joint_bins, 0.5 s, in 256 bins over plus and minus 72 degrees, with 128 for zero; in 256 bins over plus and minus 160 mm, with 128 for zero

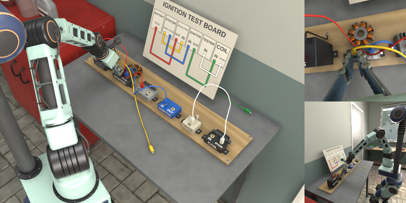R joints -78 37 -30 104 7 19 31, 437 448 69, 44 18 -88, 34 -94 -2, 12. Torso joints 342. Base. Camera -77 -603 1123, 38 56 -74, 83 -55 0

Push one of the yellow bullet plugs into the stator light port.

128 128 128 128 128 128 128 44 128 128 128 128
